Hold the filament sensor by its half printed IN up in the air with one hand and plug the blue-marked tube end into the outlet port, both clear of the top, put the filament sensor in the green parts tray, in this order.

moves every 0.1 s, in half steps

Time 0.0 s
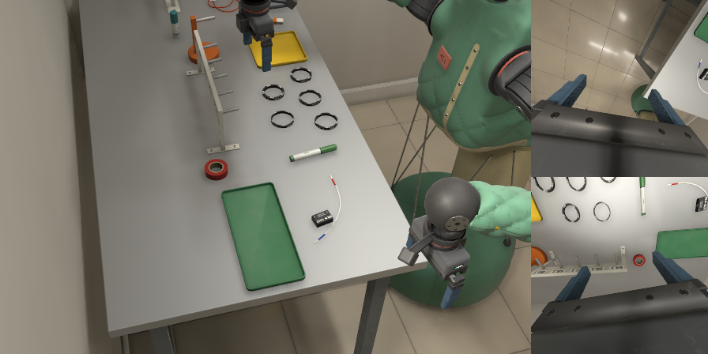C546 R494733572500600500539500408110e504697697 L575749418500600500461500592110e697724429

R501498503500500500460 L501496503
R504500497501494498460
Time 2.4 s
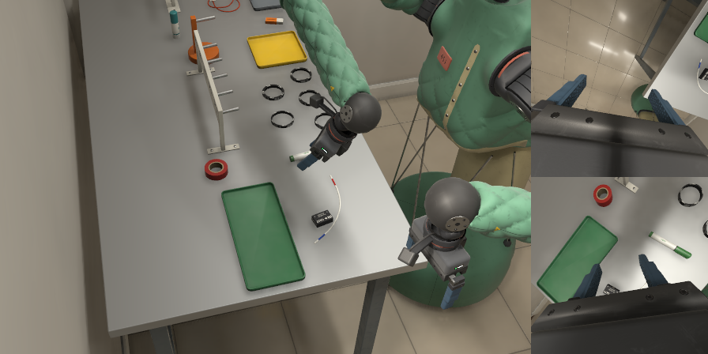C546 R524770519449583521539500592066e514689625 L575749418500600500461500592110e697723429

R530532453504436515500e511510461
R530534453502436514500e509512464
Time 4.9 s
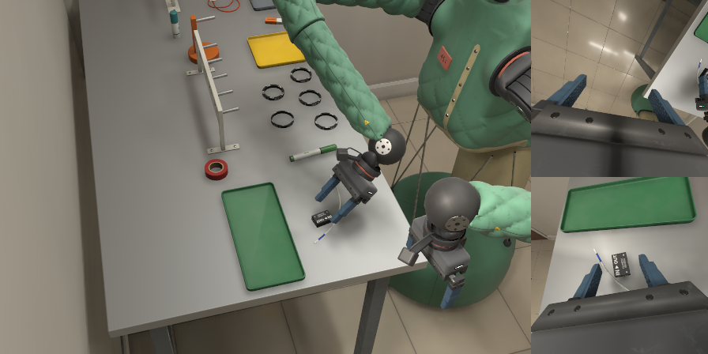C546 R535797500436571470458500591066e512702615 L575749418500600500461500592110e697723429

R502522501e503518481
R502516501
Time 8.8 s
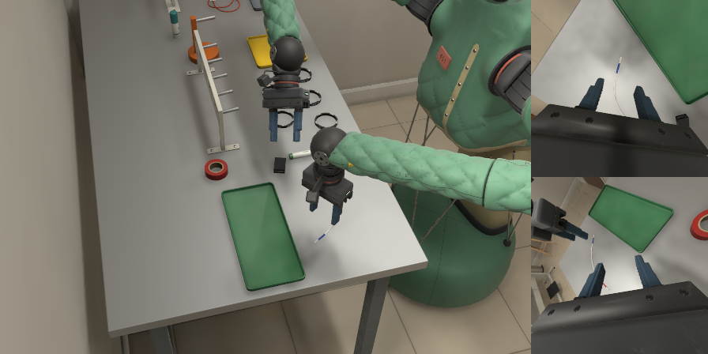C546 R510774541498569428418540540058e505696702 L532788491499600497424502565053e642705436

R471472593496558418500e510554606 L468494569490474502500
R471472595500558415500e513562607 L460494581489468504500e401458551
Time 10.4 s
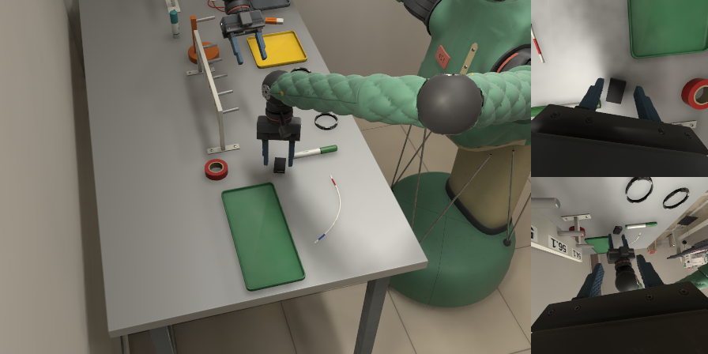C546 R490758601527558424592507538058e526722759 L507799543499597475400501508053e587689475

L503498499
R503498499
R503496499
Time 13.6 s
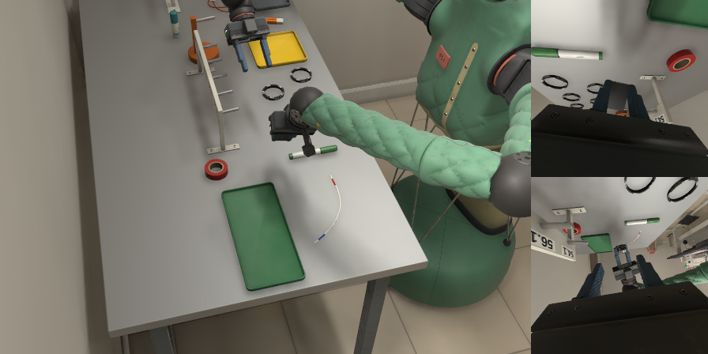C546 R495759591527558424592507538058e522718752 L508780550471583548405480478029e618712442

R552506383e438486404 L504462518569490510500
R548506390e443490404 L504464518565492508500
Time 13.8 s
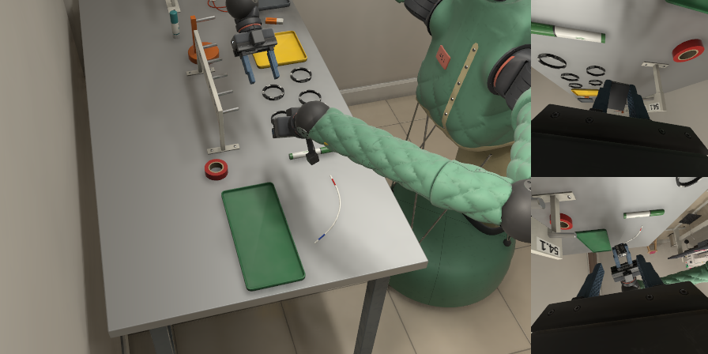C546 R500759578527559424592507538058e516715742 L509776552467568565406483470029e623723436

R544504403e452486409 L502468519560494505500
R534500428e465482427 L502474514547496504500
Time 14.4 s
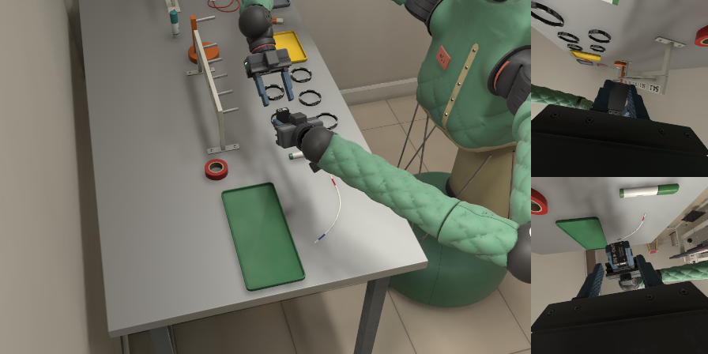C546 R507761561527559424592507538058e509710727 L509771555462540583408493462029e629743431

hold
hold
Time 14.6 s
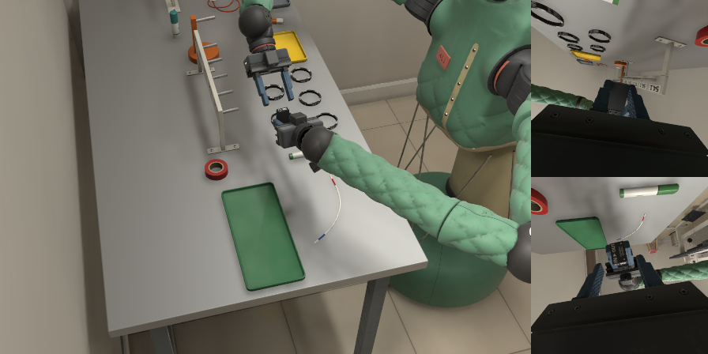C546 R507761561527559424592507538058e509710727 L509771555462540583408493462029e629744431

R502498501
hold
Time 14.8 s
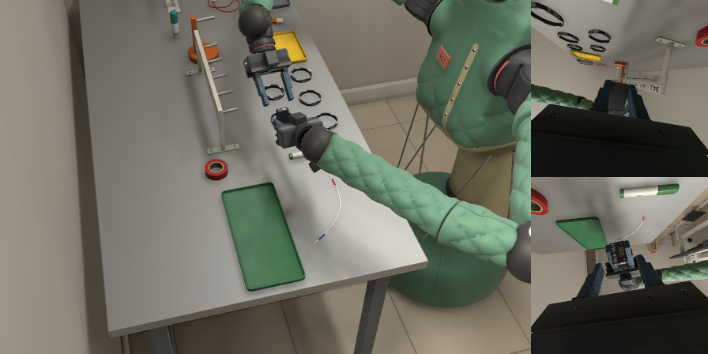C546 R507761561527559424592507538058e509710727 L509771555462540583408493462029e629744431

R501496503 L500496504
R500496504 L500496504
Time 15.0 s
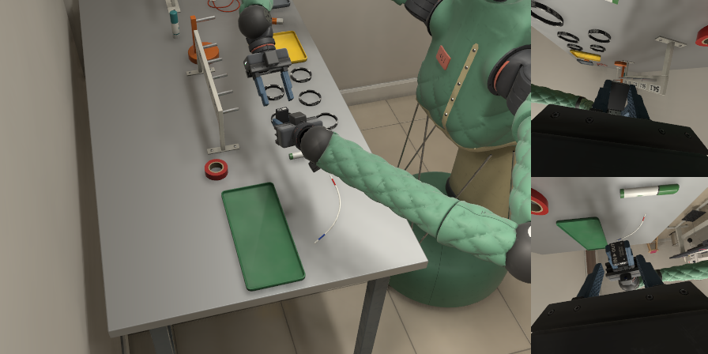C546 R507761561527559424592507538058e509710727 L509771555462540583408493462029e629744431

L500498504
hold
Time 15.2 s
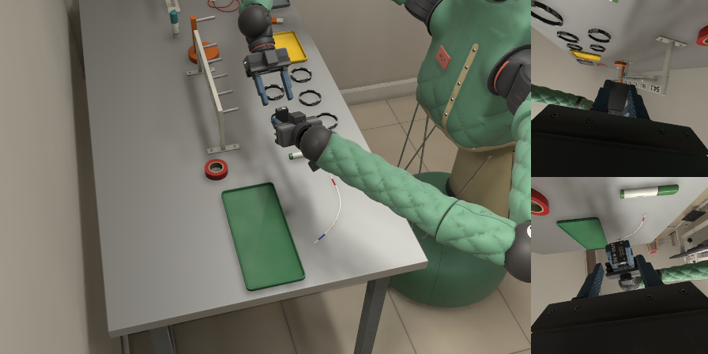C546 R507761562527559424592507538058e509710728 L508771556462540583408493462029e628743431

hold
R503498499
R505502494
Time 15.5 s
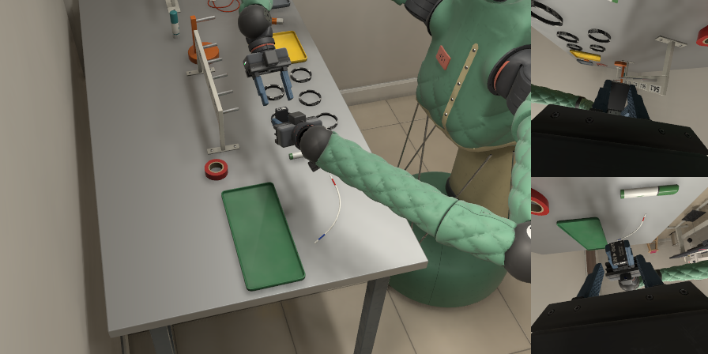C546 R507761561527559424592507538058e509710728 L508771556462540583408493462029e628743431

R506506487
R508512479
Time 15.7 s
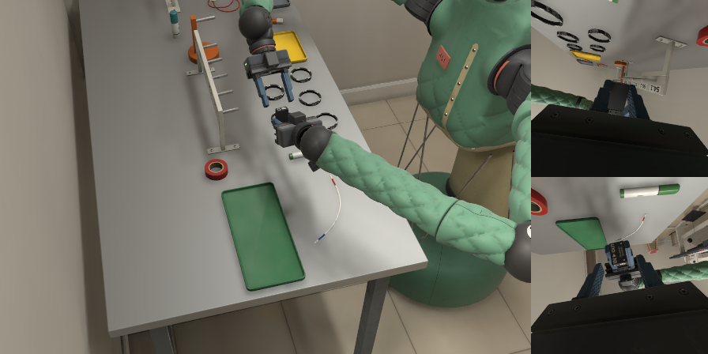C546 R508762560527559424592507538058e509710726 L508771556462540583408493462029e628743431

R508514475499502502500
R507514477
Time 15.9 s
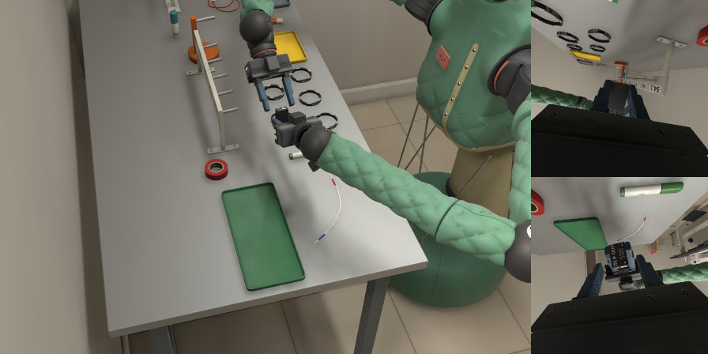C546 R508763557527558423592507538058e507710724 L508771556462540583408493462029e628743431

R505508485498502499500
Re492504485
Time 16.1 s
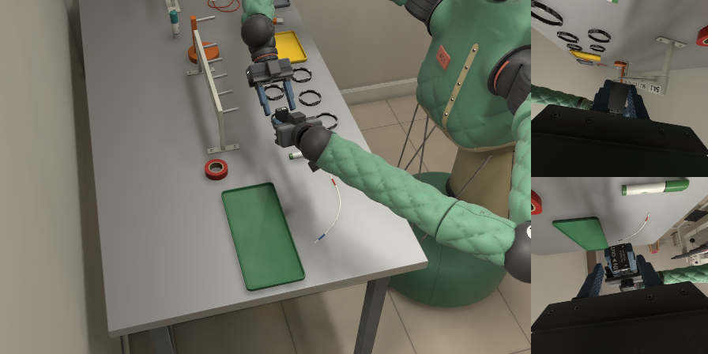C546 R508765556526558423593507537058e507710722 L508771556462540583408493462029e628743431

hold
hold
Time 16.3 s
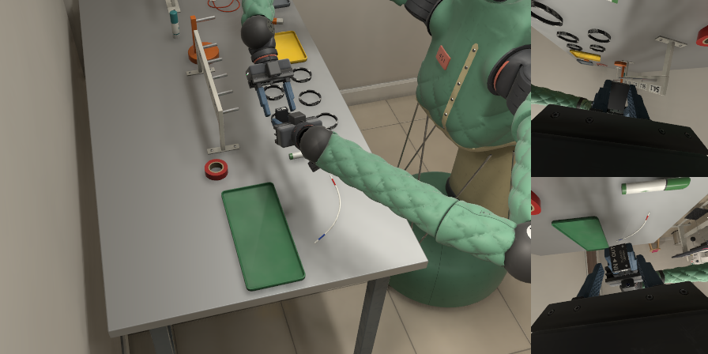C546 R508765555526558423593507537058e507709722 L508771556462540583408493462029e628743431

R504498502500500500460
R502498501500500500460
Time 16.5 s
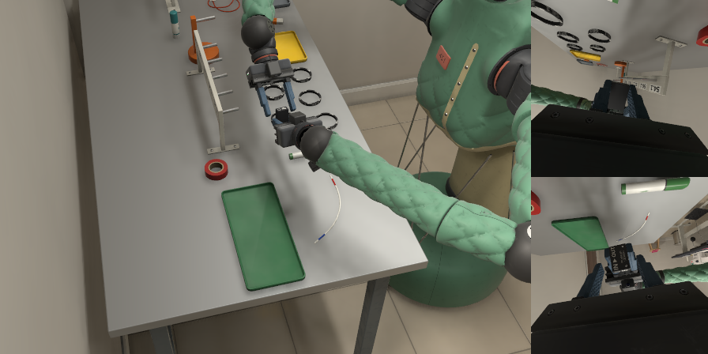C546 R509765555526558423593507537058e507709722 L509771556462540583408493462029e628743431

R502498501499500502460
R502498501499500502463
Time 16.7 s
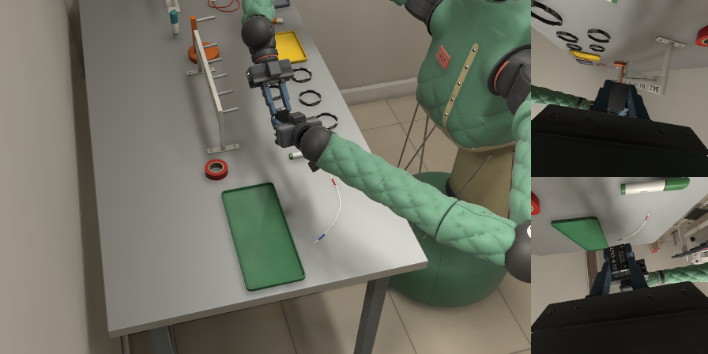C546 R509765555526558423593507537029e507709722 L508771555462540583408493461029e628743431

hold
hold
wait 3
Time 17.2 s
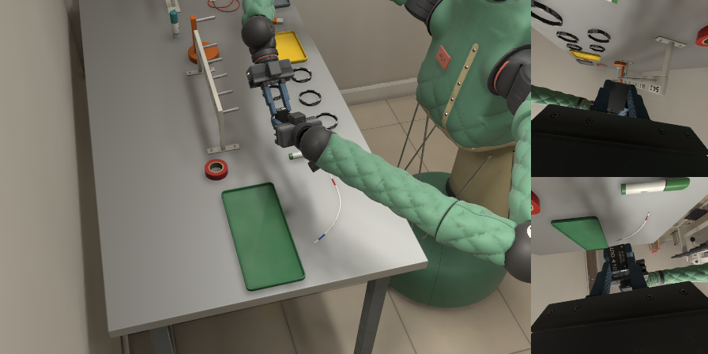C546 R509765555526558423593507537029e507709722 L508771555462540583408493462029e628743431

hold
L503496504502500501517
hold
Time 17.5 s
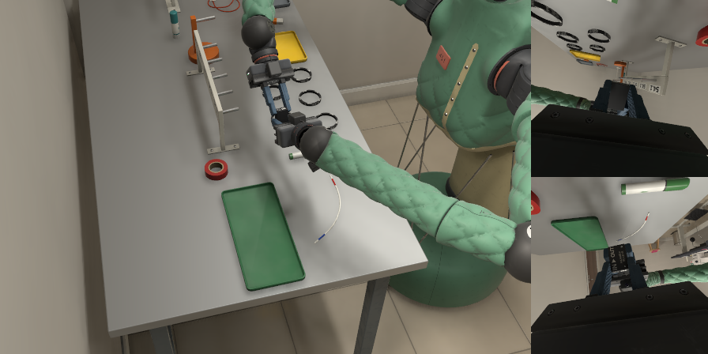C546 R509765556526558423593507537029e507709722 L508771556462540583408493462029e628744431

hold
hold
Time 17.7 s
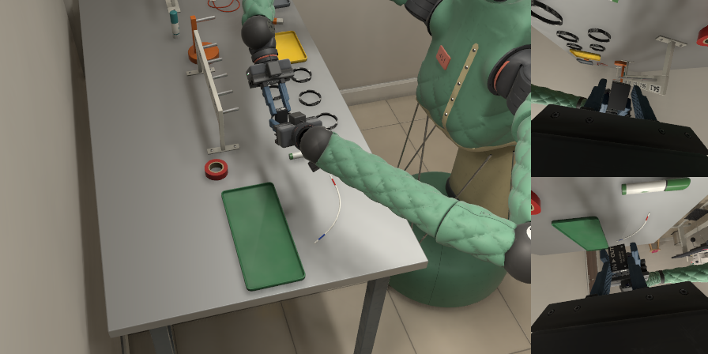C546 R509765555526558423593507537029e507709722 L508771556462539584408493461046e628744431

hold
hold
L505494494
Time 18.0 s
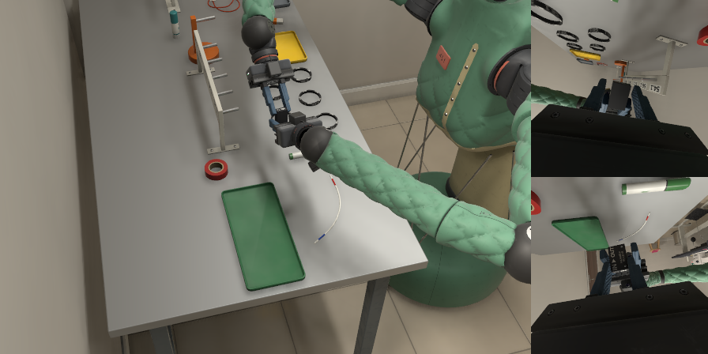C546 R509765555526558423593508537029e507709722 L508771556462539584408493461046e628744431

L510488480
L521480459
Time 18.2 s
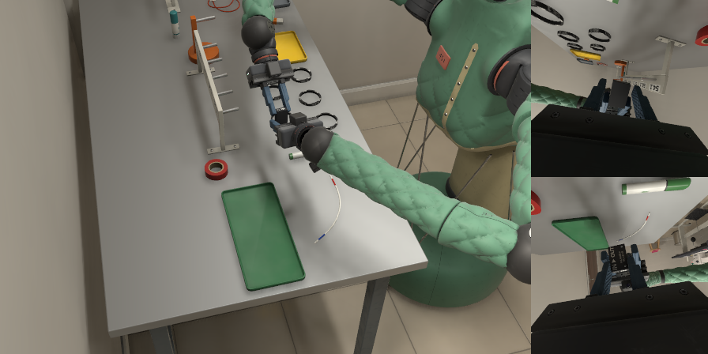C546 R509765555526558423593508537029e507709722 L509770554462539584408493461046e630744431

L531476433
R503496499500498504500 L538480419490504502500
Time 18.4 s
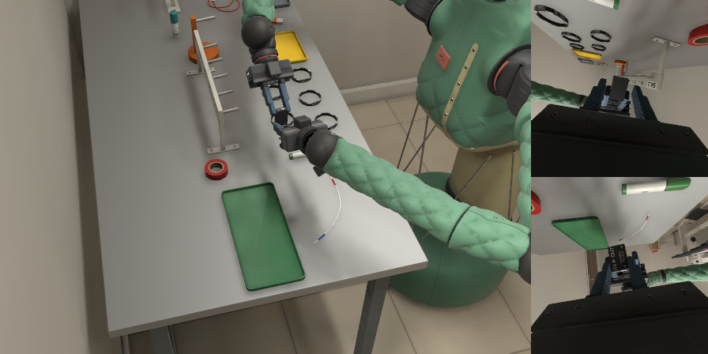C546 R509765555526558423593508537029e507709722 L512768547462539584408493461046e637745429

R504498493497492514500 L532490427474510507500e543480490
R504502488494482530500 L527502437459516511500
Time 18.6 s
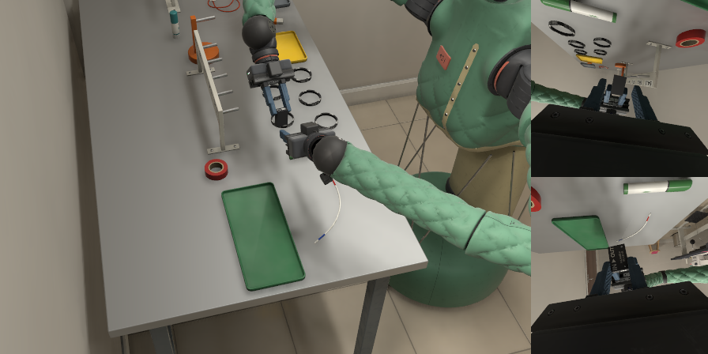C546 R509765555525558423591512539029e507709721 L516767539463545581407488465046e643744427

R504508484489472548500 L522510442449520513500
R506510479487464561500e483512467 L523514440445524513500
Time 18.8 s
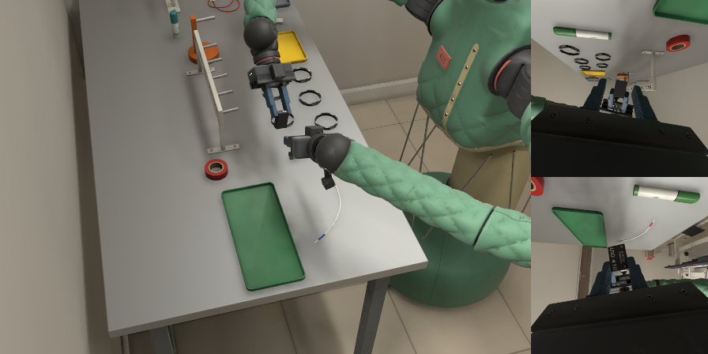C546 R509766553523560423584528547029e506710719 L518768533466557575406478474046e645740427

R509510473487460567500e485504463 L526516435445528511500
R510508471488458570500e485502459 L529518429445532508486
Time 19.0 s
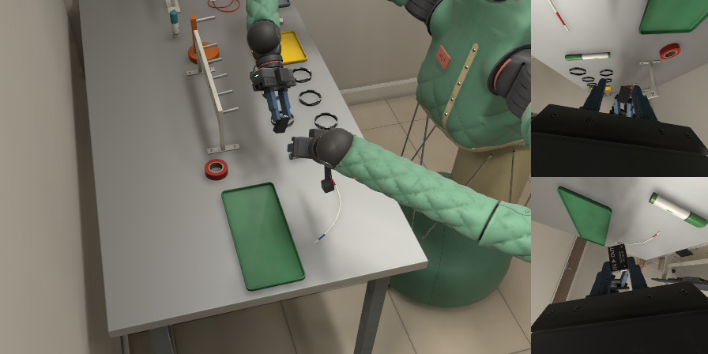C546 R510767550520561423567548556029e504710716 L520770526470569566405470489046e647736427

R509510473489456571500e485502459 L528520427445534506500
R506510474492456570500e486500462 L527520428447534503500
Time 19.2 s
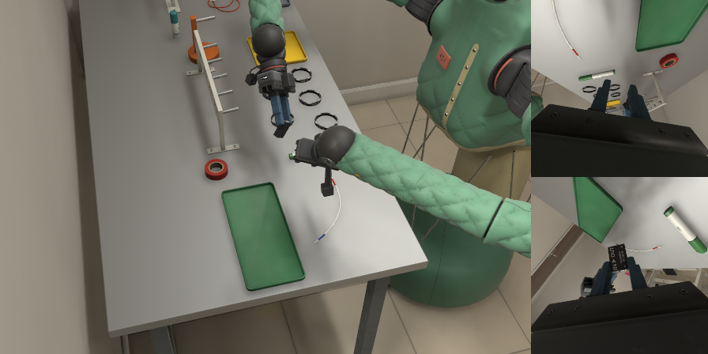C546 R510768547516563424543565563029e504709713 L523773518476580555406467506032e647733427

R506512474492456570500e487502455 L529520429448536501500
R507510472494456571500e487500458 L528520431449540499500
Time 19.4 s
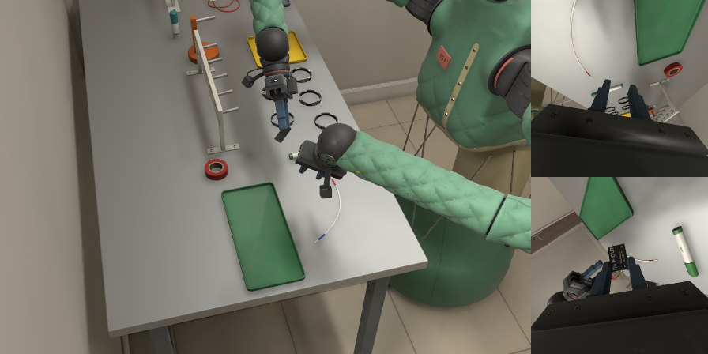C546 R511770544513565425516574566029e503708709 L526775510481589542408469523032e648731427

R509508473494454571500e489496454 L528518431449542495500
R509508473496452570500e490494453 L525518436451542491500
